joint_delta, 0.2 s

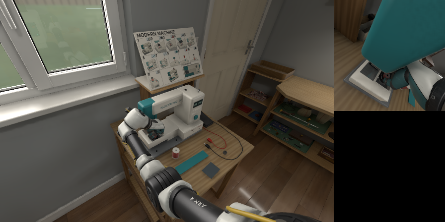R joints 46 -1 52 -40 -88 81, 611 -329 806, 1 -5 -100, 17 -98 5, 8, tips 15 29 125, 16 60 126, 6 44 68, -10 41 61, -21 40 55. Torso joints 302. Base. Head -33 34. Camera 101 -51 1415, 65 -45 -61, -54 -84 4

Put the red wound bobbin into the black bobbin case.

R500500495500505504492t501506499i501494498m500500500r500500500l501499501 B500500500 E501500
